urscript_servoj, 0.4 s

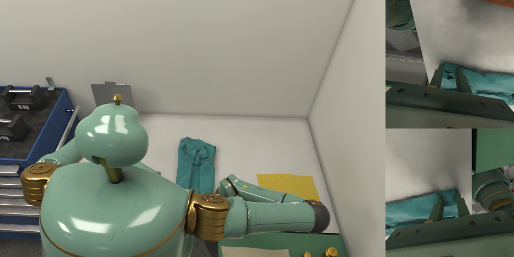R joints 59 71 -93 133 -132 64 -52, 273 -216 21, -6 34 -94, -99 -13 1, 28. L joints 73 11 -108 119 -154 76 8, 260 -68 24, 2 -36 -93, 100 6 0, 29. Torso joints 327. Base. Camera -290 -278 1131, 66 15 -74, 21 -98 -1
servoj([1.0299, 1.2415, -1.6211, 2.3248, -2.3070, 1.1130, -0.9033]) # right
rq_move(190) # right
servoj([1.2737, 0.2005, -1.8898, 2.0752, -2.6836, 1.3273, 0.1438]) # left
rq_move(189) # left
set_torso([0.327])
set_base([0.000, 0.000, 0.0000])

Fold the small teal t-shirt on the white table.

servoj([1.0278, 1.2252, -1.6203, 2.3056, -2.3045, 1.1105, -0.9057]) # right
rq_move(213) # right
servoj([1.2673, 0.2005, -1.8913, 2.0575, -2.6794, 1.3147, 0.1348]) # left
rq_move(211) # left
set_base([0.000, 0.000, 0.0003])
